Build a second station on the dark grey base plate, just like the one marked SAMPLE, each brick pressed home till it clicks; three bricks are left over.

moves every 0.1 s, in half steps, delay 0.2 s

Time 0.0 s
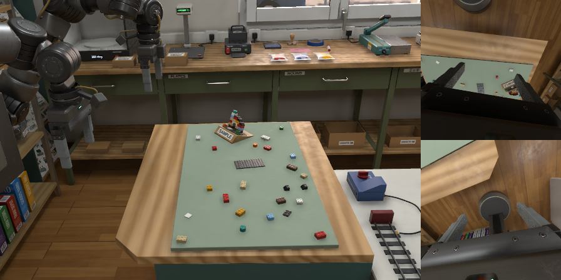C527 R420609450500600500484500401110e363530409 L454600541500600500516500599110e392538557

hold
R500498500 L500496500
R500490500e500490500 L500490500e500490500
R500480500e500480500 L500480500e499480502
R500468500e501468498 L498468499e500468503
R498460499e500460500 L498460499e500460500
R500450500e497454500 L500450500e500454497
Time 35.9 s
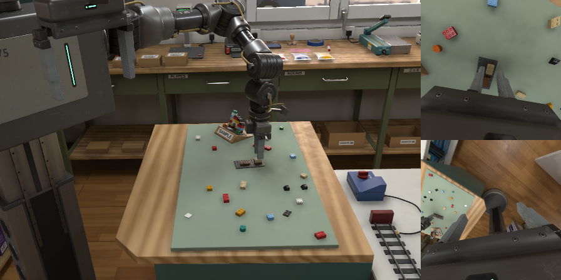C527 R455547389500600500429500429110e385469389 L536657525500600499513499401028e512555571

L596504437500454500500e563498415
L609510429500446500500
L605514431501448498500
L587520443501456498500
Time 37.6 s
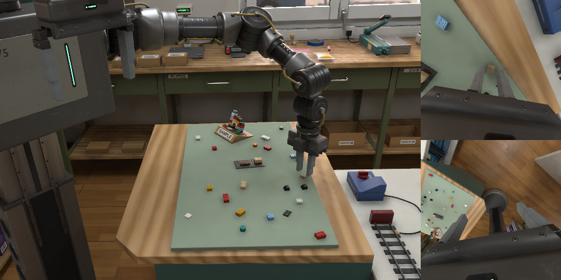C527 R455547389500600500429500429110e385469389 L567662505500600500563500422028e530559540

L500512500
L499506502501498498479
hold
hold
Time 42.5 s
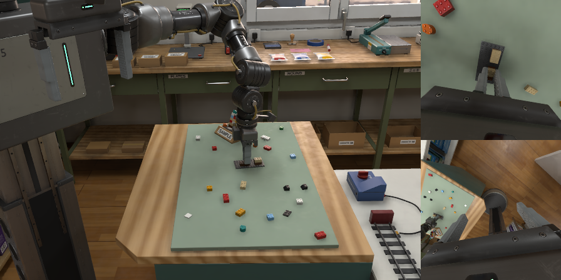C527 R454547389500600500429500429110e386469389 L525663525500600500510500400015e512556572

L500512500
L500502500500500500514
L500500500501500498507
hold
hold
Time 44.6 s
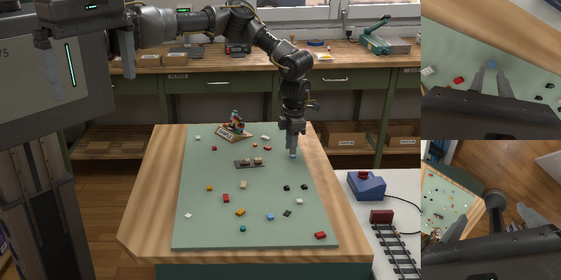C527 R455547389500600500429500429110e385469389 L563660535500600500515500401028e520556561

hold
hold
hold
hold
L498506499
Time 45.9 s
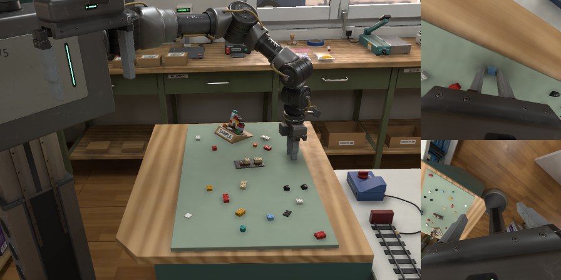C527 R455547389500600500429500429110e385469389 L564666535500600500516500401028e521558559

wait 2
L498498499
L497484498
L492466497
L473452493
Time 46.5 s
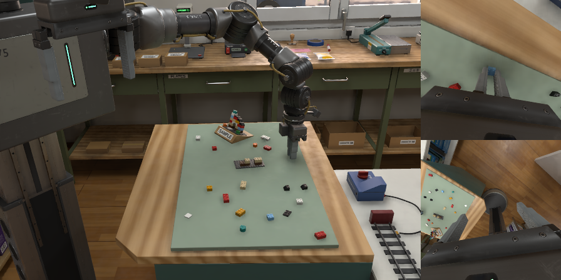C527 R455547389500600500429500429110e385469389 L564666535500600500516500401015e521558559

L448446489500502500500
L417454481500504500500
L392468475
L372486468500506503500
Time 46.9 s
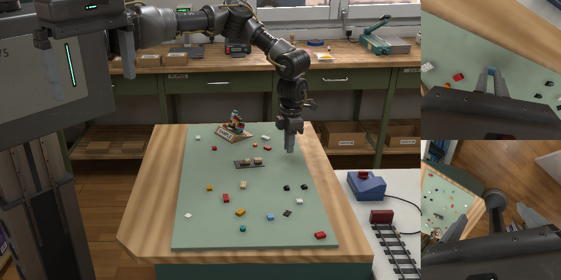C527 R455547389500600500429500429110e385469389 L559658534501600500516500401015e517555565

L366494466500506503500
L378500470500506503500
L399502475499504502500
L426514483
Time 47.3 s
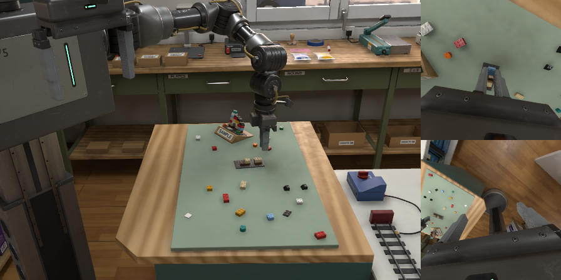C527 R455547389500600500429500429110e385469389 L536653529501600500512500401015e510554574

L453526490
L476536495
L494536498
L498528499
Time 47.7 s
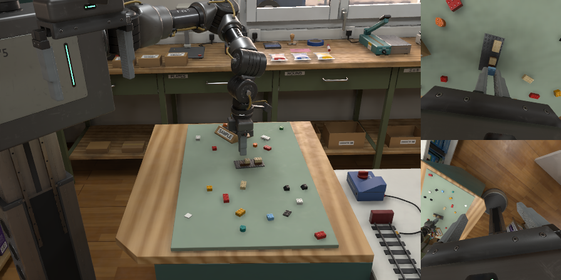C527 R455547389500600500429500429110e385469389 L521656525501600500510500401015e508555576

L501514498
L500504500
L500500500
hold
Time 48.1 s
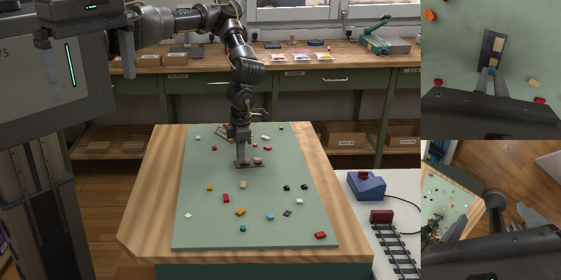C527 R455547389500600500429500429110e385469389 L520661525500600500510500401015e510556574

hold
hold
L504506498500502500500
L507512498
L503510502
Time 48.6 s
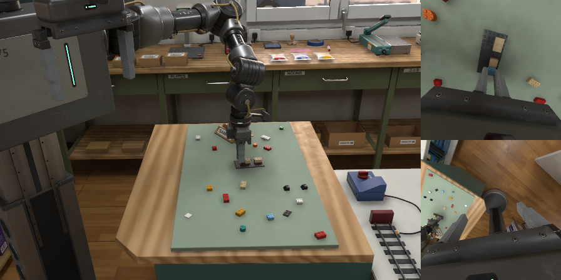C527 R455547389500600500429500429110e385469389 L520661525500600500510500401015e510556574

L500502507500502500500
L500502503
L500502497
L498502499
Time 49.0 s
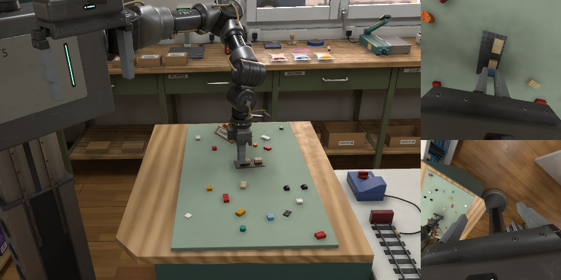C527 R455547389500600500429500429110e385469389 L521662525500600499509499400015e510556573

L498502503
L497502500
L497502498
L498506496
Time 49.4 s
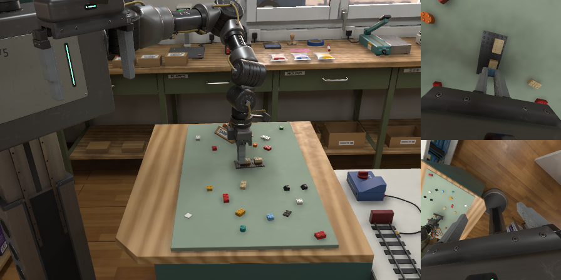C527 R455547389500600500429500429110e385469389 L521662525500600499509499400015e510556573

L498512499
L498518499
L498524499
L500524500500500503500
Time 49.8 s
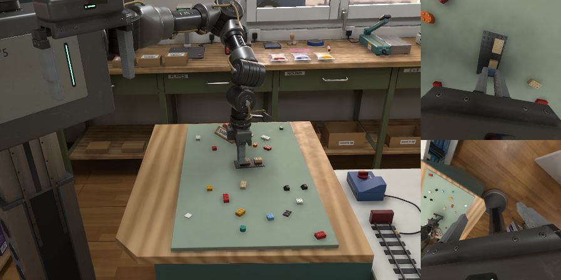C527 R455547389500600500429500429110e385469389 L521663525501600500509500400015e511556573

L500522500500500507500
hold
hold
hold
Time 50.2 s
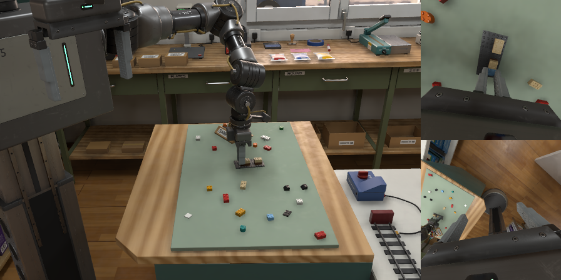C527 R454547389500600500429500429110e386469389 L521663525500600500509500400015e511556573

L500512500500500500500
L500502500498500499514
L500500500498500499507
hold
L500500500
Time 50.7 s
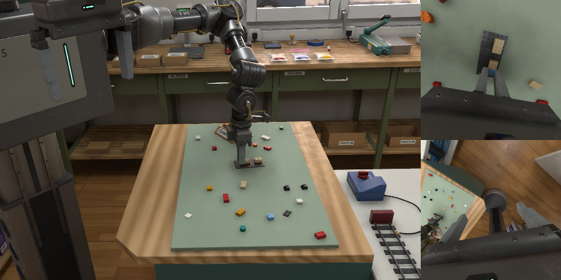C527 R454547389500600500429500429110e385469389 L521663525500600500509500400015e511556573

L498496499
L500482500
L500468497500500500506
L497464490500498500500
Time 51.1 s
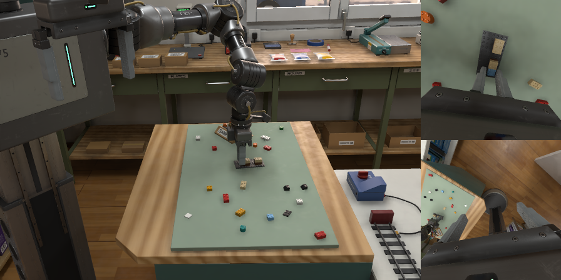C527 R455547389500600500429500429110e385469389 L521663525500600500509500400022e511556573

L489474477502492501500
L483486453502484501500
L473494428500478500500
L462500403500470500500
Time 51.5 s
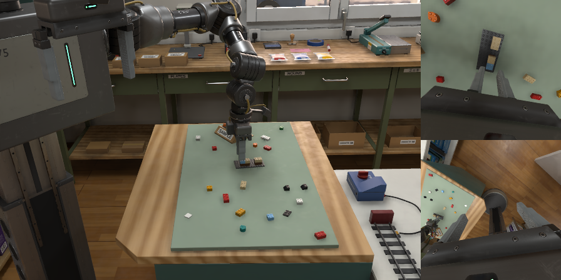C527 R455547389500600500429500429110e385469389 L519657522500600500512500401028e511555572

L450500386500462500500e577512385
L440502379502458501500
L435500380500456500500
L425508383502456501500
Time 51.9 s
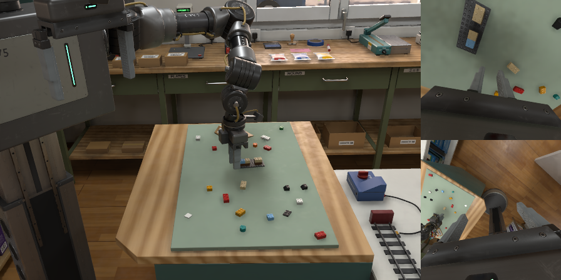C527 R455547389500600500429500429110e385469389 L513657506500600500530500405028e521558559

L418512385500454500500
L415516390500456500500
L414516397499458502500e504532319
L421516412499462502500
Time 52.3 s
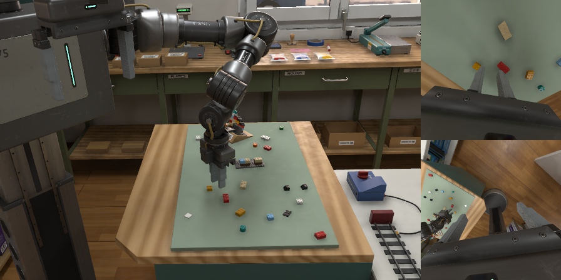C527 R455547389500600500429500429110e385469389 L499658483501600500556500417028e533563526

L434514431500468500500
L452512454500478500500
L469508472500486500500
L487504488
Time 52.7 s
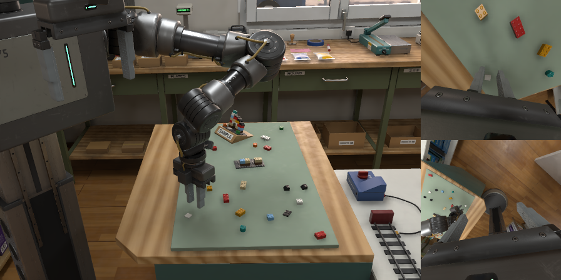C527 R455547389500600500429500429110e385469389 L483661466500600500575500434028e532568494

L496502495
hold
hold
hold
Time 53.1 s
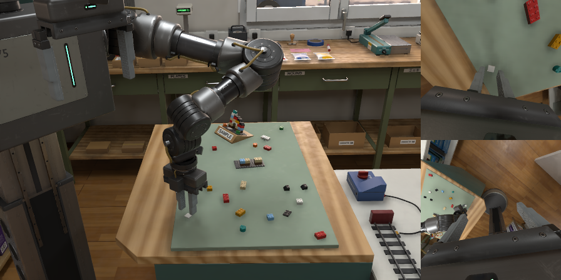C527 R455547389500600500429500429110e385469389 L479662462500600500579500439028e530570486

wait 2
L500508500
L500518500500498500500
L500522500
L500520500
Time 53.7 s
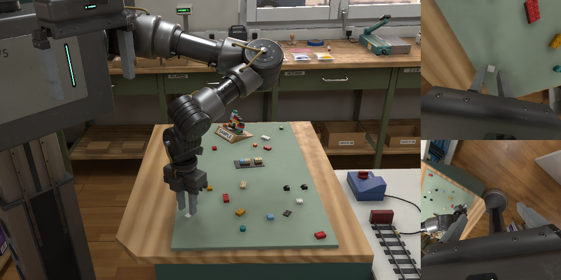C527 R455547389500600500429500429110e385469389 L479662462500600500579500439028e530571487

L500514500
L500508500
hold
L500500500500498500479
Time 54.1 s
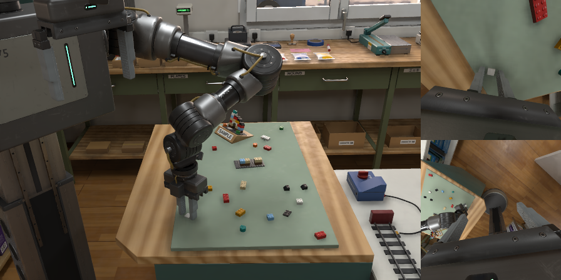C527 R455547389500600500429500429110e385469389 L479666462500600500580500440028e529574488

L500500500
hold
hold
hold
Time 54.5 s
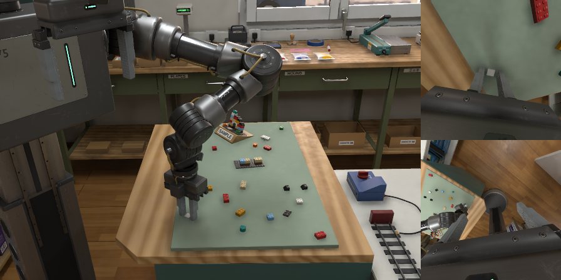C527 R455547389500600500429500429110e385469389 L480667462500600500580500440028e529574488

hold
hold
L500492500
L502482501
L510468510500498500500
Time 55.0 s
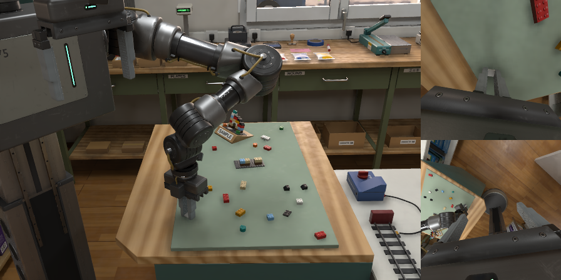C527 R455547389500600500429500429110e385469389 L480667462500600500580500441015e529574488

L522462521500494500500
L544460545500484500500
L566466566500478500500e524452622
L583476589500470500500e515456665
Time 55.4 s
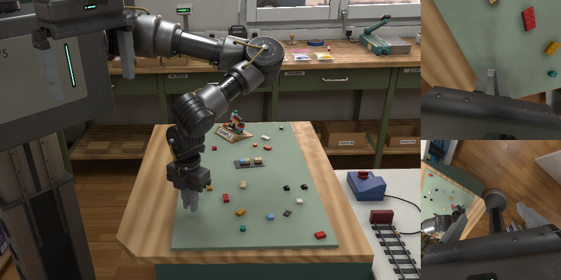C527 R455547389500600500429500429110e385469389 L482660464500600500582500443015e531570491

L592484605500466500500e499460693
L593492613500464500500
L589496618500464500500
L585498620500464500500
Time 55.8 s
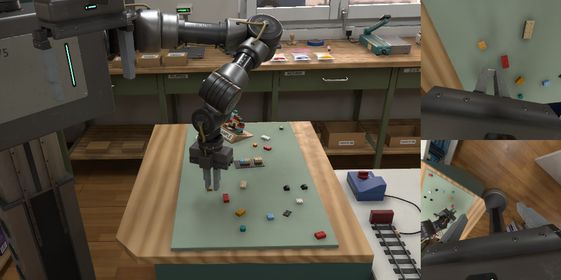C527 R455547389500600500429500429110e385469389 L499656482500600500592500461015e534562520

L580498624500464500500
L575498625501464498500
L569500628501464498500
L561500620501468498500
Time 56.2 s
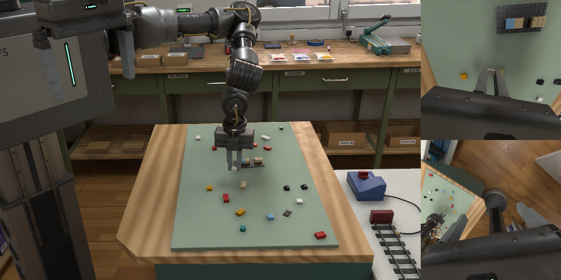C527 R455547389500600500429500429110e385469389 L515656505499600500599501484015e523557555

L549502606500472500500
L533512577500480500500
L520526547501486498500
L509538522
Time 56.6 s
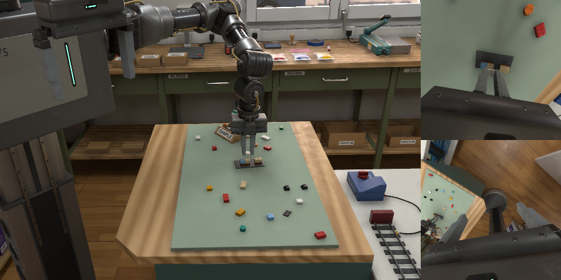C527 R455547389500600500429500429110e385469389 L527656529499600500600501506015e508554576

L505538506
L502530501
L498516499
L498506499
